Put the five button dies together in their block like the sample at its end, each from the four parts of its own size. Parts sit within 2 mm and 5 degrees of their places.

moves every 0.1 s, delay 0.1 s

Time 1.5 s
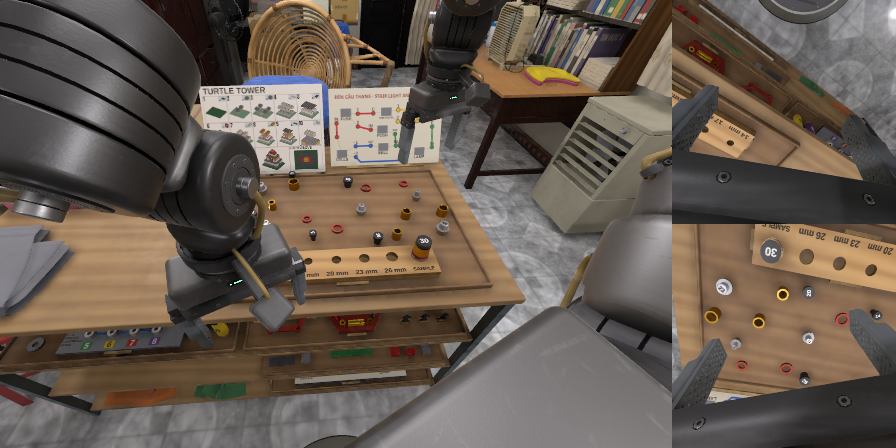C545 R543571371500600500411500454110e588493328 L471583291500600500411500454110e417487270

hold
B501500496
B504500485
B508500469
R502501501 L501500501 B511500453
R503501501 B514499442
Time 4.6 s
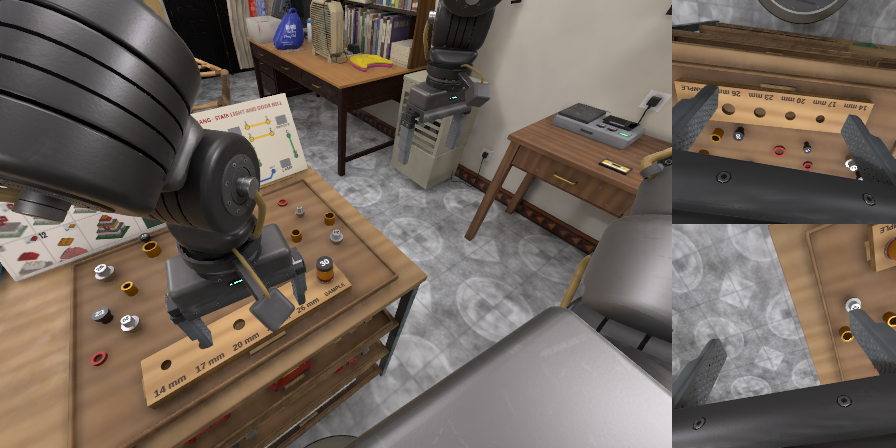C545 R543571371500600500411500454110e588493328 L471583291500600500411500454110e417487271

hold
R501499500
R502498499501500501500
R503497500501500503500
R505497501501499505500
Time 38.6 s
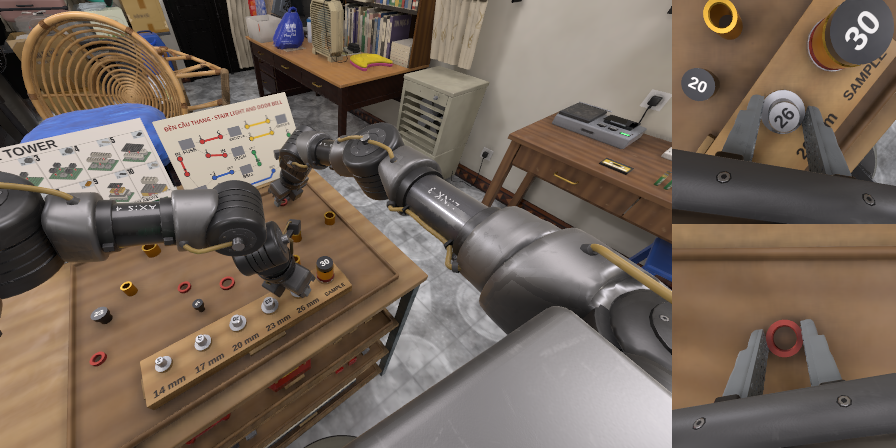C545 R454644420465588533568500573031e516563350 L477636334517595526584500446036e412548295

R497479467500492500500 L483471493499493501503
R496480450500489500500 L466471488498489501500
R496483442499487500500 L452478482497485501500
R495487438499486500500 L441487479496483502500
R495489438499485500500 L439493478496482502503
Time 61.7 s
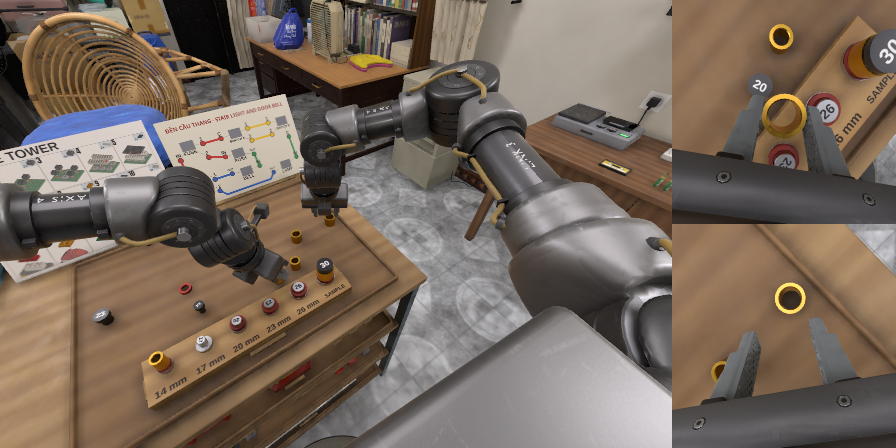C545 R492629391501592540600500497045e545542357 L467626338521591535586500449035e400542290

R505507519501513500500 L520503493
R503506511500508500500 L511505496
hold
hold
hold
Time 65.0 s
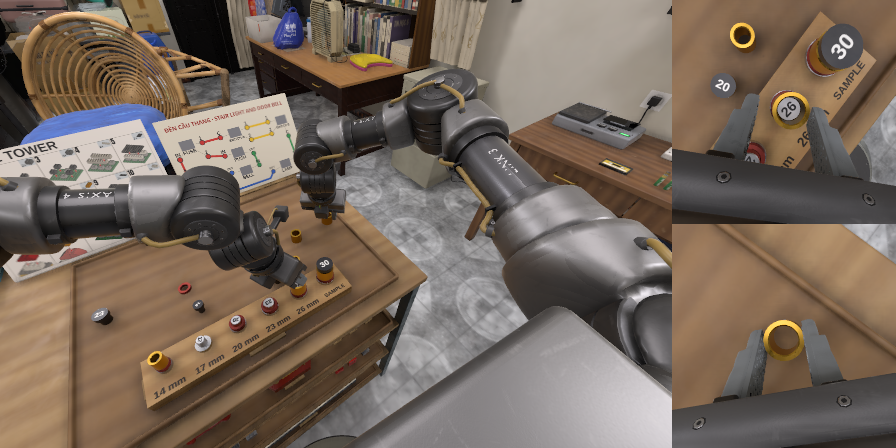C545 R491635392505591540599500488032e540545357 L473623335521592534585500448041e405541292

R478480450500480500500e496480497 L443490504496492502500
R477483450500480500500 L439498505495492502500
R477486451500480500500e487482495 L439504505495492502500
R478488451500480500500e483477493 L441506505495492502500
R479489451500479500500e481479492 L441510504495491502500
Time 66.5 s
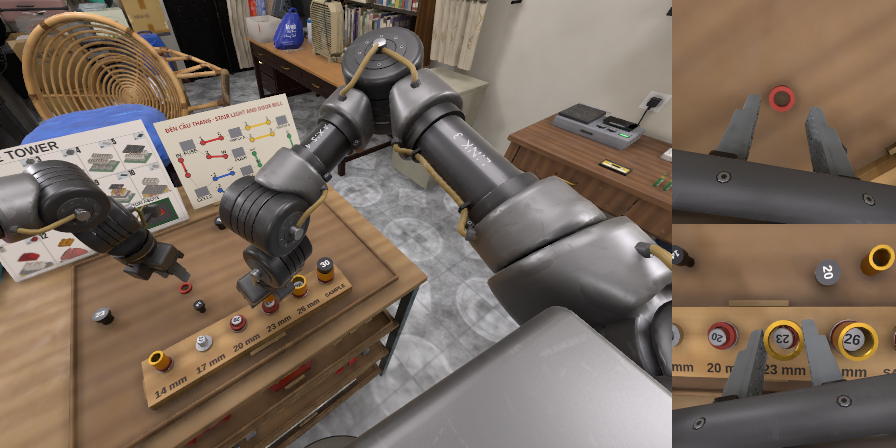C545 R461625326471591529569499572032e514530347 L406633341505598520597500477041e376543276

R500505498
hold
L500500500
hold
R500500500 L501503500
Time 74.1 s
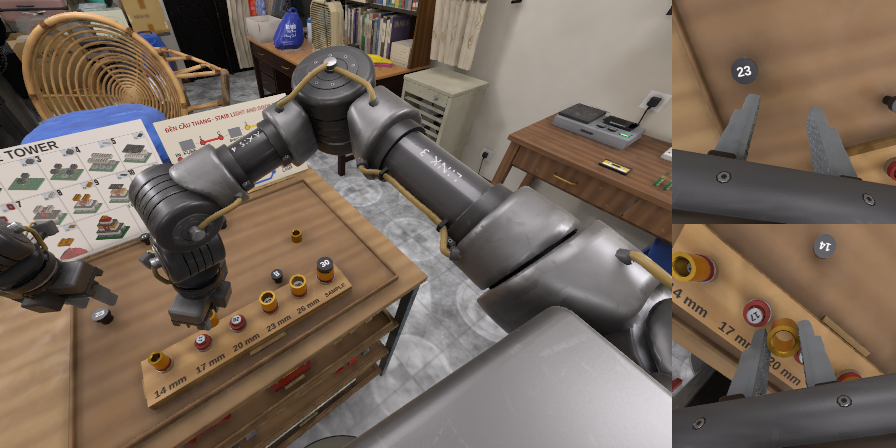C545 R435626309480598502508500600026e497534338 L379622319498598520599499513043e357535252

R495505493 L479527506501489501500e500515504
L491520503501493501500e500512503
R501500500500499500500 L499511501e500508502
L500504500500499500500
hold
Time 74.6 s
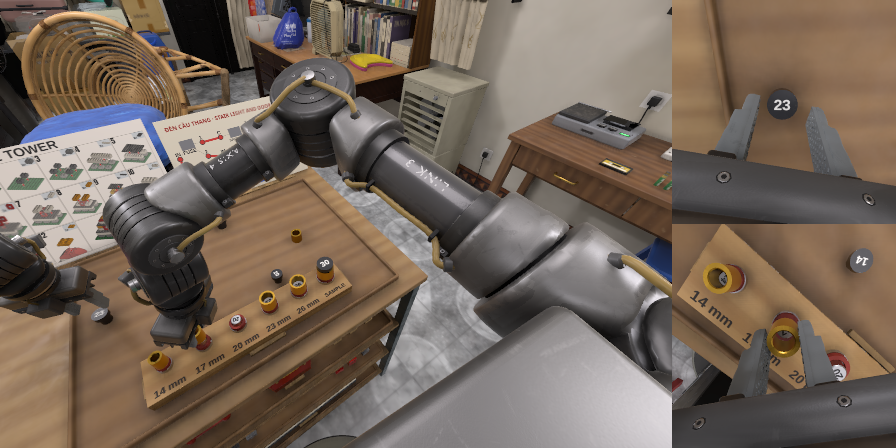C545 R431628304479598501505500600026e492536335 L369632321494598520596500529043e356541253

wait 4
L501499500
hold
hold
R500502500 L501504500
R500504501 L501509500
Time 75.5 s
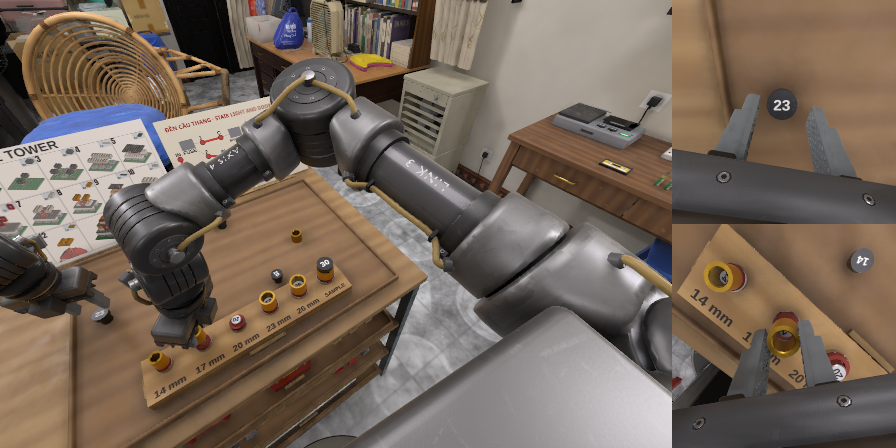C545 R431628304479598501504500600026e492536335 L369632321494598520596500529043e356542253

R500506500 L500514499
R500506500 L500515499
R500506500 L500514500
R500506500 L501512500
R500505500 L500508500
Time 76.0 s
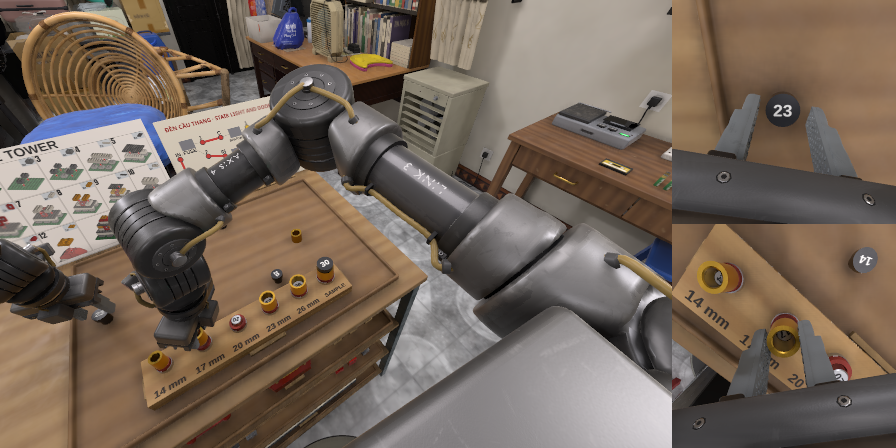C545 R431630305479598501505500600026e492538335 L369637321494598520596500529043e357545254

R500505500e499499499 L500504500
Re499499499
hold
hold
hold
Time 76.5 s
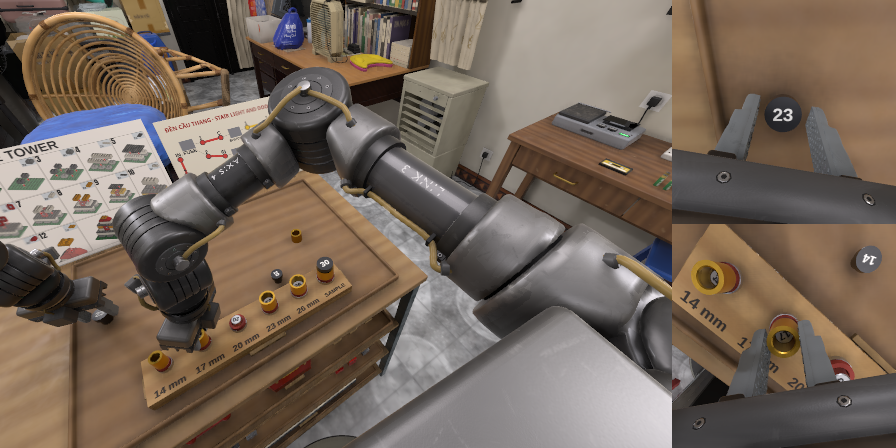C545 R431632305479598501505500600026e491538335 L369640321494598520596500529043e357547255

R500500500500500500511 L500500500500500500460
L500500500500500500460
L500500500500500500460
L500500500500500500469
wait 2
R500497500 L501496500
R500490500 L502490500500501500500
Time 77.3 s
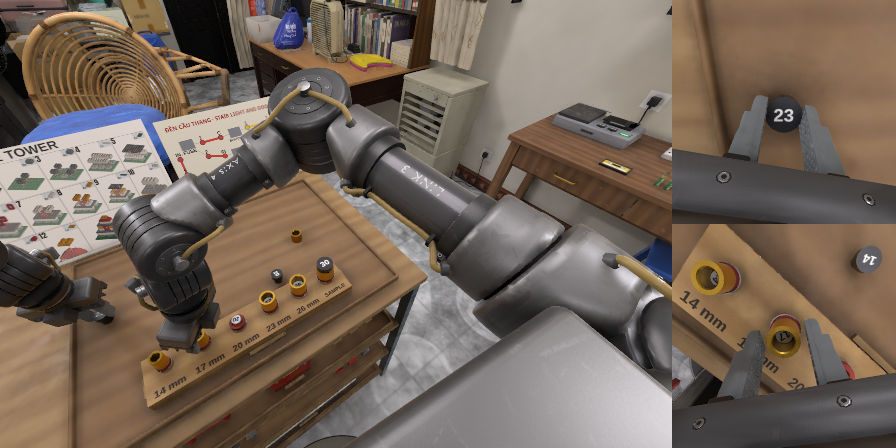C545 R431632305479598501505500600037e491539335 L369640321494598520596500529030e357547255

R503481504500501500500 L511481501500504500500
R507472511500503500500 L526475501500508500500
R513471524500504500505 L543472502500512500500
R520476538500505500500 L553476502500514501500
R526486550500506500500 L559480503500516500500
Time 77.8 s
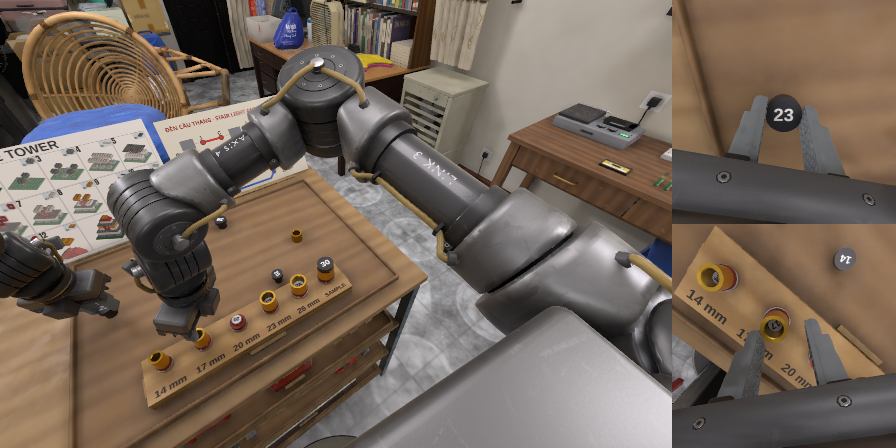C545 R433623309479598502507500600037e496532337 L378632322496598521598500521030e358542256

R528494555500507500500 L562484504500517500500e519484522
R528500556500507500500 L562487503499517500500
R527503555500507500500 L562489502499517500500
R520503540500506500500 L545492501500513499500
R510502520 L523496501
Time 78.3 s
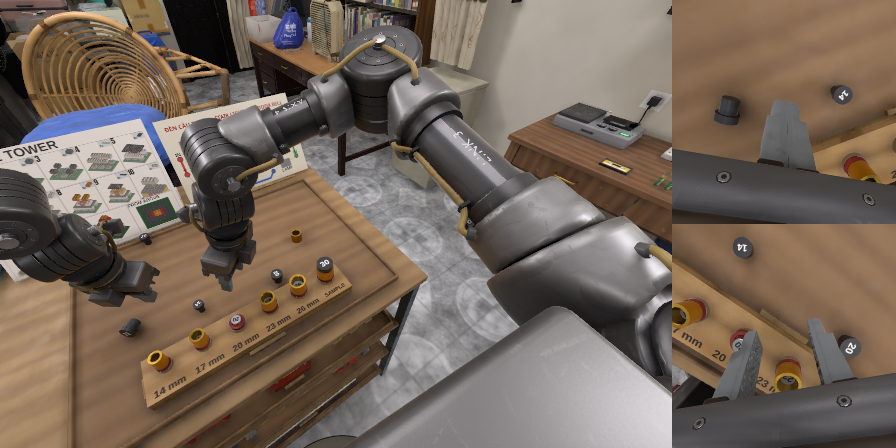C545 R444619330479598504517500599042e514530347 L403625322500598521600501497000e367535266

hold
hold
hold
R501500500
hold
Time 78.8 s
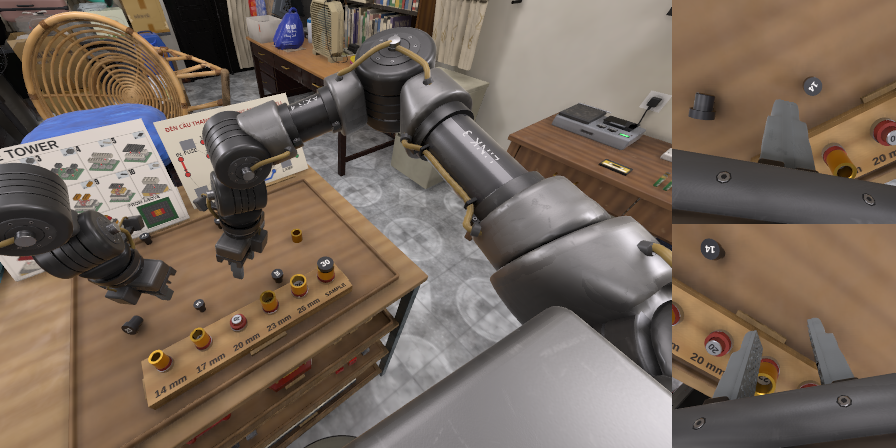C545 R448620338480598504521500598042e518531349 L412623323503598521599500488000e370534268

L499499500501500500540
L496497498503500500540
L490497497507500500540
L484498496511500499527
L478500494514500498500
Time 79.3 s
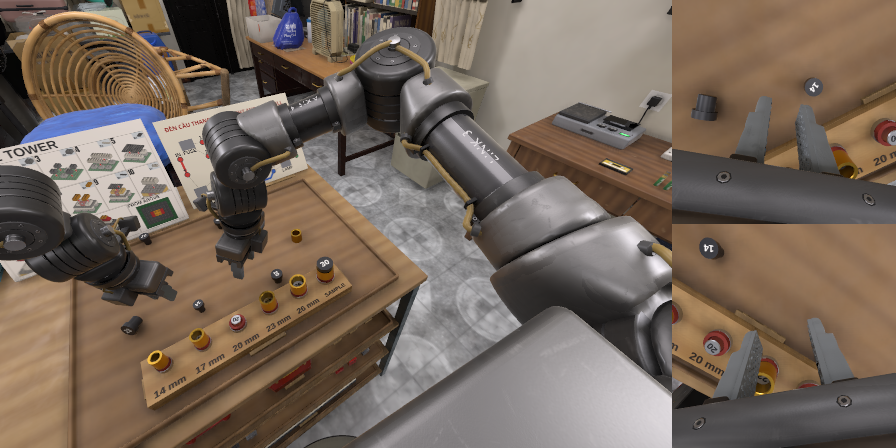C545 R448620338480598504521500598042e518531349 L411623322503597525599500488030e367534266

L475502493517500498500
L474504493519501498500
L475506492520501498500
L476507492520500497500
L476508492520500497500
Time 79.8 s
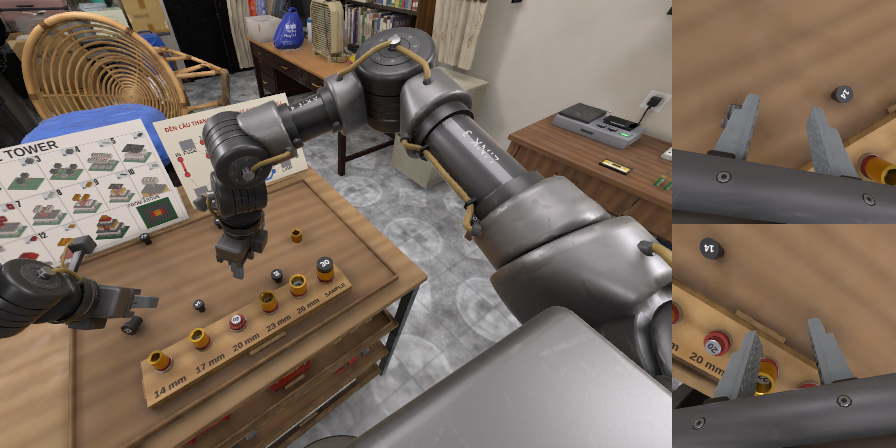C545 R448620338480598504521500598042e518531349 L399624320506586550599500487043e352543246

L477510493519500498500
L479513493517500498500
L484513494514500498500
L490510497510500499500
L496507499506500500500
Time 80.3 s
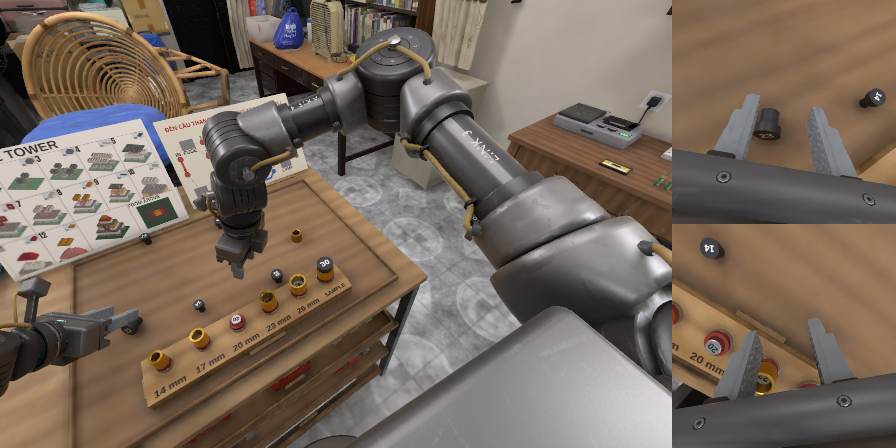C545 R448620338480598504521500598042e518531349 L389629316509569572599500488043e344560220

L500503500503500500500
hold
hold
L500500500
hold
L500502500
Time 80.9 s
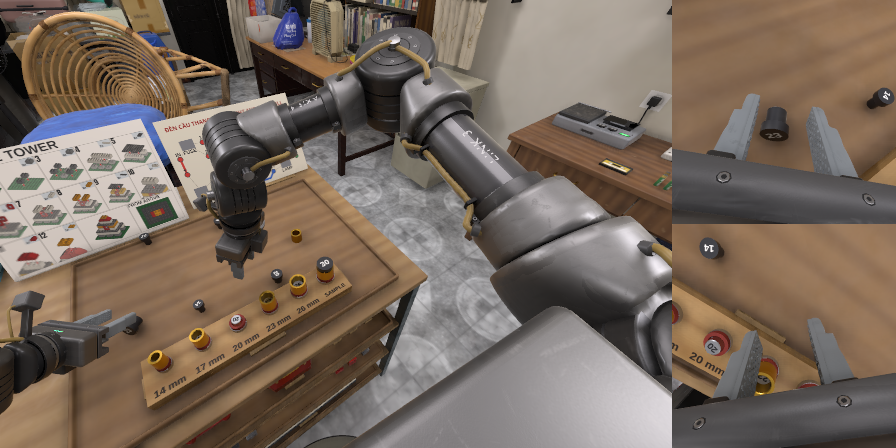C545 R448620338480598504521500598042e518531349 L388631316509565576599500488043e343564216

L500504500
L500509499500499500500
L500513499e501506502
L500519499e502508504
L500521501
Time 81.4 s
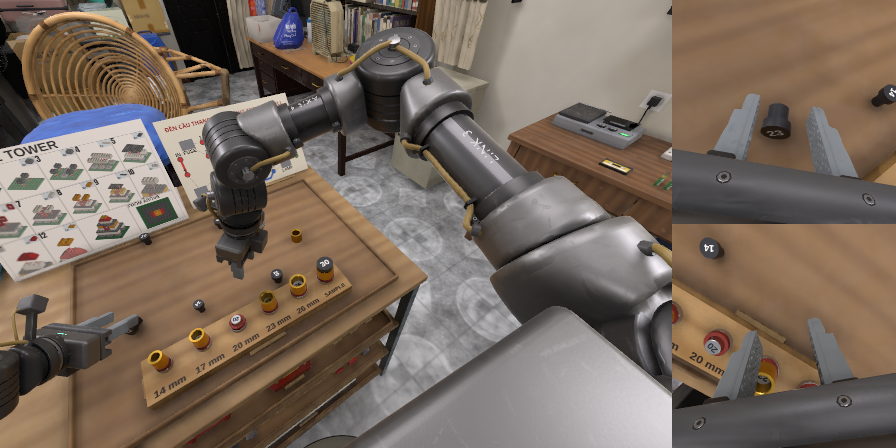C545 R448620338480598504521500598042e518531349 L388634316509565576599500488043e343565217

L500522500
R500500500 L501518500
L500512500
L500507500
hold
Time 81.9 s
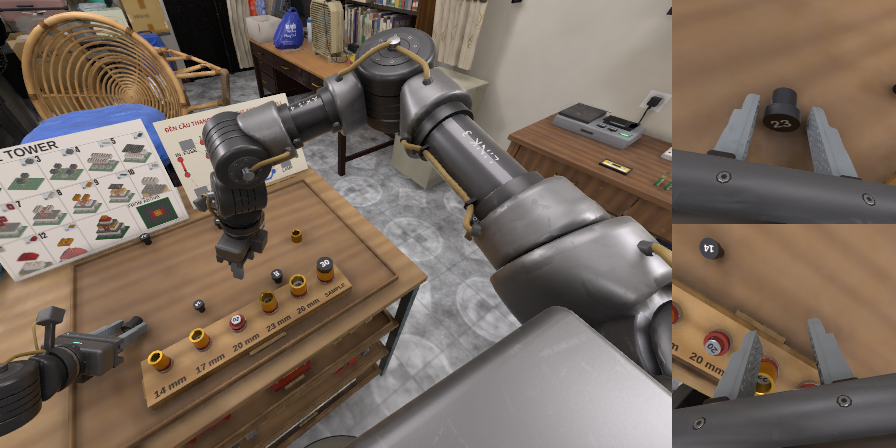C545 R448620338480598504521500598042e518531349 L388643316509565576599500488043e344570218

hold
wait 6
L500500499500500500460
L500500499500500500460
L500500500500500500460
L500500500500500500465
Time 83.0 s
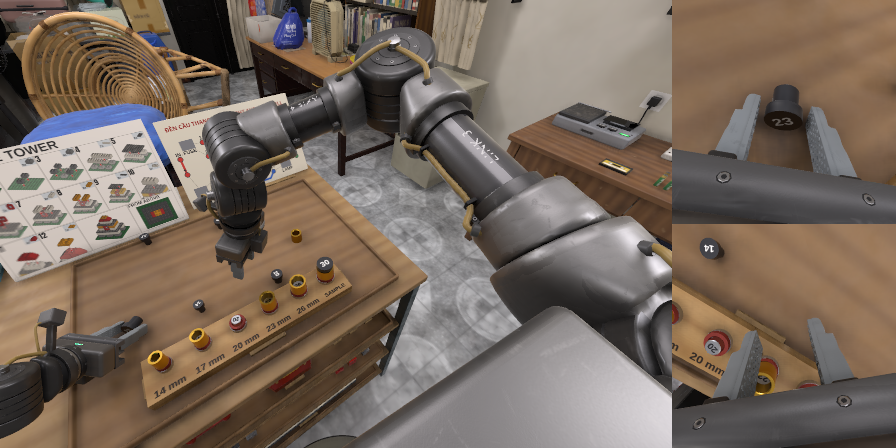C545 R448620338480598504521500598042e518531349 L388643316509565576599500489042e345571218

hold
hold
L500498500500499500500
L500495500499498500500
L500492501495496500500
L501492501491493500500
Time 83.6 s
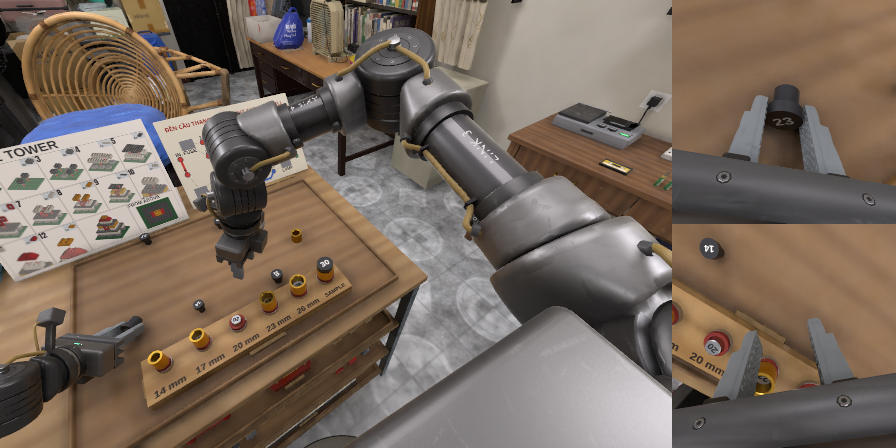C545 R448620338480598504521500598042e518531349 L388643316507565575600500490030e345570218

L502494501487490500500
L503495500485487500500
L502495500484486500500
L501495499483486500500
L501496499483486499500
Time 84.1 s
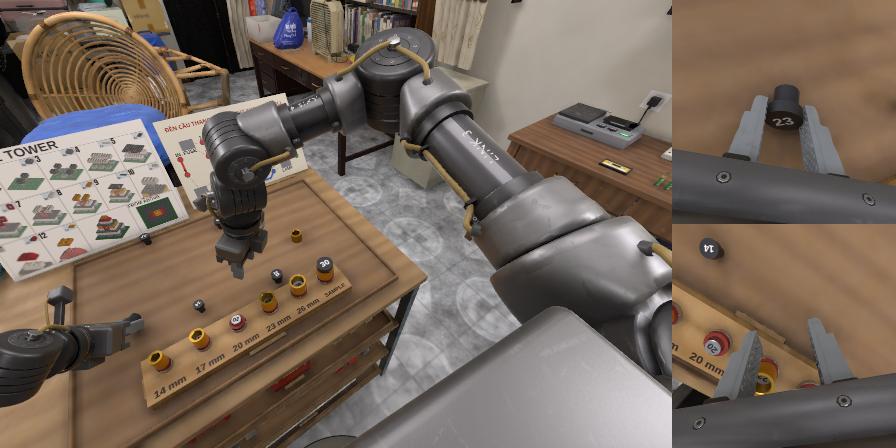C545 R448620338480598504521500598042e518531349 L389640316496580560600499508030e346562232

L501496498483485498500
L503497498483485497500
L503497497483485496500e519481537
L504497496484485495500
L504497496485485494500
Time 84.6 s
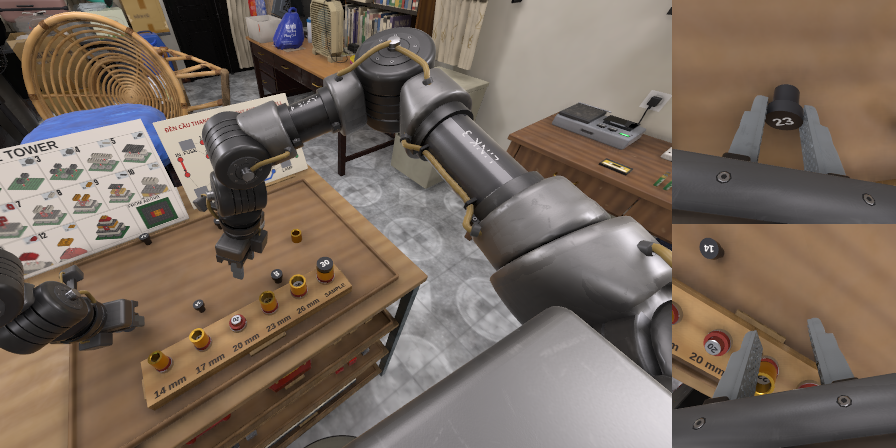C545 R448620338480598504521500598042e518531349 L389639315489593534595500531030e355551251

L504498496485486493500
L504499497485486493500
L505499496486486492500
L505499496486486492500e513490516
L505499496487487491500e511488513
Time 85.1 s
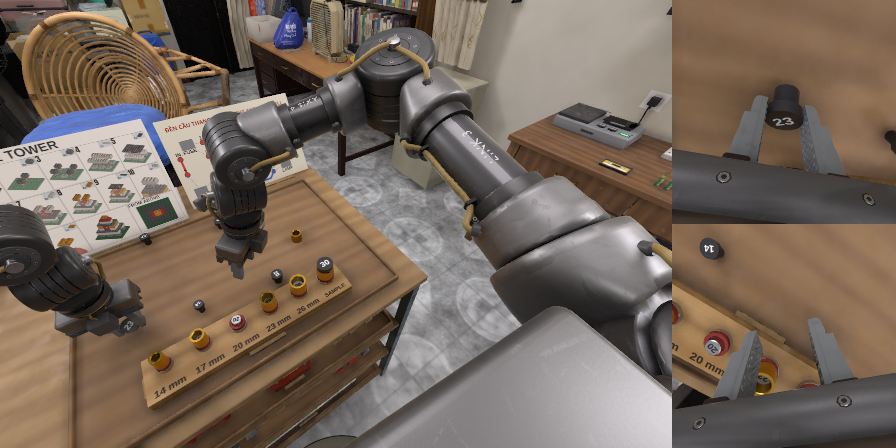C545 R448620338480598504521500598042e518531349 L391638313494599511586500551030e361548261

L505498497487487490500e513486514
L505499496487486489500e509492510
L505499497488486489500
L504500497489486489500
L505501496490487489500
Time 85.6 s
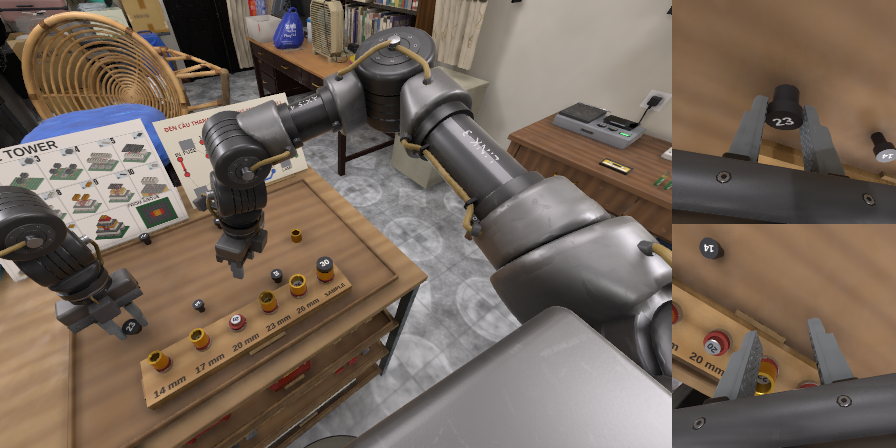C545 R448620338480598504521500598042e518531349 L393638311512599488571500571030e366544266

L504501497492490491500
L503501498494493494500
L502501499497496496500
hold
hold
